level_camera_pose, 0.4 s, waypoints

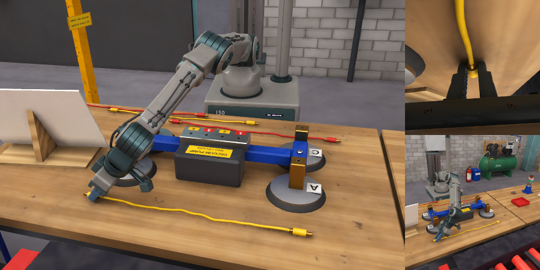R -299 591 765, -59 79 19, -31 0 -95, 14. Base. Camera 606, -2 49 87, 100 4 0
R425648441441579519469500405014 B500500500

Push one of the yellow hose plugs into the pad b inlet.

R428632444450587497455471415000
